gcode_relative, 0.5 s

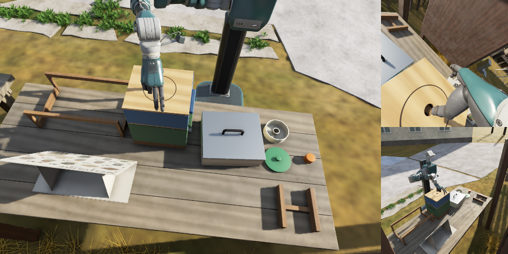R 599 -347 354, -8 -2 -100, 98 19 -8, 96, tips 19 4 125, 25 139 102, 4 120 123, -10 40 66, -22 39 59. Base. Camera 1141 -216 1052, -50 0 -87, -9 99 5

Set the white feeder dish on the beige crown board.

G91 G1 X0.0 Y0.0 Z0.0 A0.0 B0.0 C0.0 S71.9
M100 (thumb) -2.7 -11.2 -1.2
M100 (index) -5.9 -22.2 12.7
M100 (middle) 2.6 -48.2 -47.4
